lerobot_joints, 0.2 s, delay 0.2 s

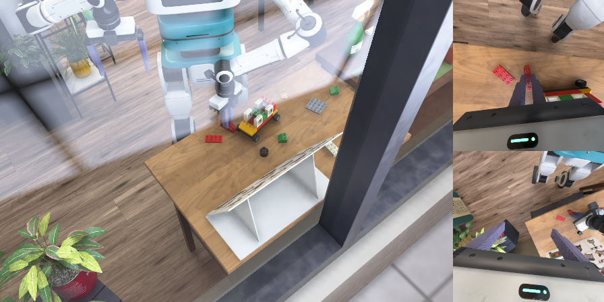R joints 98 51 -66 113 -72 115 -112, 376 -227 372, 0 0 -100, 0 100 0, 128. L joints 82 25 -114 111 -107 68 -43, 351 78 37, 0 0 -100, -72 69 0, 15. Torso joints 397. Base. Camera 1349 43 1215, -59 1 -81, 9 99 -5
{"right_j1.pos": 98.0, "right_j2.pos": 50.6, "right_j3.pos": -66.1, "right_j4.pos": 113.5, "right_j5.pos": -72.1, "right_j6.pos": 115.0, "right_j7.pos": -112.0, "right_grip.pos": 100, "left_j1.pos": 82.3, "left_j2.pos": 24.6, "left_j3.pos": -113.6, "left_j4.pos": 110.7, "left_j5.pos": -107.2, "left_j6.pos": 68.0, "left_j7.pos": -43.0, "left_grip.pos": 12, "t1.pos": 396.7, "forward.pos": 0.0, "left.pos": 0.0, "turn_left.pos": 0.0}

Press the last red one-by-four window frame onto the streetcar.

{"right_j1.pos": 98.0, "right_j2.pos": 50.6, "right_j3.pos": -66.1, "right_j4.pos": 113.5, "right_j5.pos": -72.0, "right_j6.pos": 115.0, "right_j7.pos": -112.0, "right_grip.pos": 100, "left_j1.pos": 83.0, "left_j2.pos": 23.9, "left_j3.pos": -112.9, "left_j4.pos": 111.1, "left_j5.pos": -106.3, "left_j6.pos": 68.9, "left_j7.pos": -42.4, "left_grip.pos": 6, "t1.pos": 396.7, "forward.pos": 0.0, "left.pos": -0.1, "turn_left.pos": 0.0}
